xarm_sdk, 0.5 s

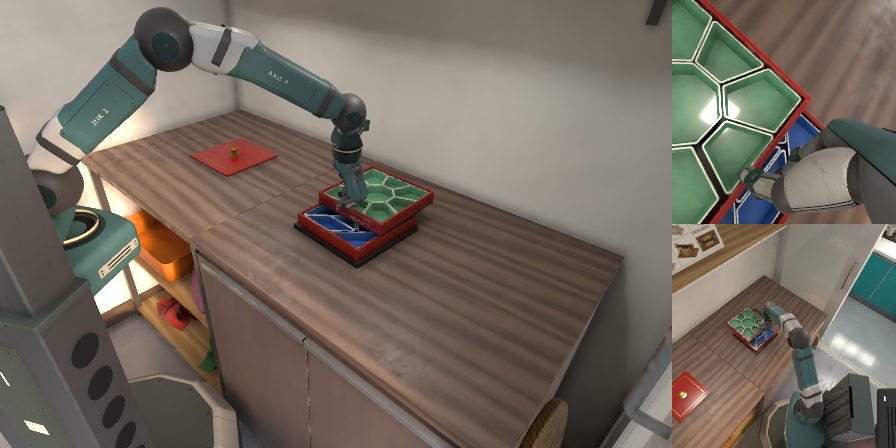R 389 -469 108, 33 50 -80, -45 -66 -60, 0, tips 50 43 119, 21 47 121, 6 41 64. Base. Camera -480 -671 640, 81 20 -56, 24 -97 1
arm.set_servo_cartesian([389.0, -468.9, 108.0, -142.9, 0.3, -34.0])
arm.set_gripper_position(0)
arm.move_thumb(49.7, 43.5, 118.5)
arm.move_index(20.9, 47.2, 121.3)
arm.move_middle(5.5, 40.6, 63.7)
base.move(0.0, 0.0, 0.0)

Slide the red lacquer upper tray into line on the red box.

arm.set_servo_cartesian([396.0, -474.3, 107.7, -142.8, -0.2, -40.0])
arm.move_thumb(49.2, 42.0, 119.5)
arm.move_index(21.0, 46.5, 120.8)
arm.move_middle(5.4, 40.6, 63.4)
